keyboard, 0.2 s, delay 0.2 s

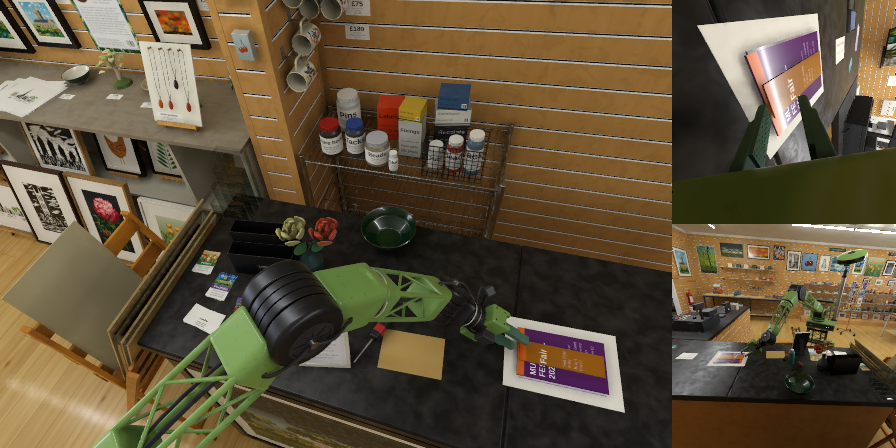R 339 1036 468, 78 59 -23, 56 -81 -17, 36. Camera 1077, -8 75 65, 99 11 0

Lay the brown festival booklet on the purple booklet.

> a7 r17 w2
